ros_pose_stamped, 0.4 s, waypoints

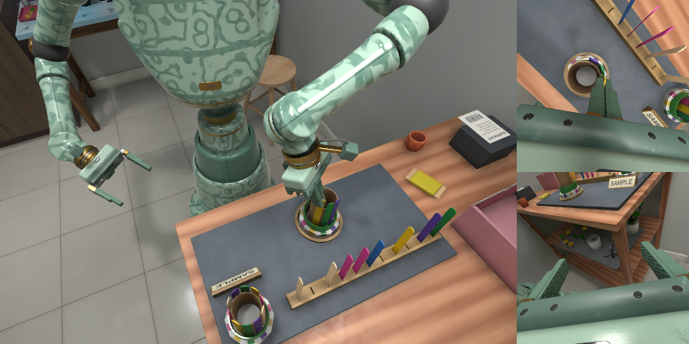R 324 -241 847, 50 80 -33, 83 -55 -6, 110. L 503 214 957, 24 29 -92, 79 -61 1, 0. Base. Camera 803 70 1495, -59 4 -81, 12 99 -4
right_pose: {position: {x: 0.3242, y: -0.2412, z: 0.8472}, orientation: {x: -0.726, y: -0.371, z: -0.497, w: 0.297}}
right_gripper: {position: 0.1100}
left_pose: {position: {x: 0.5034, y: 0.2144, z: 0.9573}, orientation: {x: -0.880, y: -0.434, z: -0.177, w: 0.079}}
left_gripper: {position: 0.0004}
base: {forward: 0.0000, left: 0.0000, turn_left: 0.000}

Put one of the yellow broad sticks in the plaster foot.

right_pose: {position: {x: 0.3240, y: -0.2411, z: 0.8472}, orientation: {x: -0.726, y: -0.371, z: -0.497, w: 0.297}}
left_pose: {position: {x: 0.5038, y: 0.2143, z: 0.9496}, orientation: {x: -0.880, y: -0.434, z: -0.177, w: 0.078}}
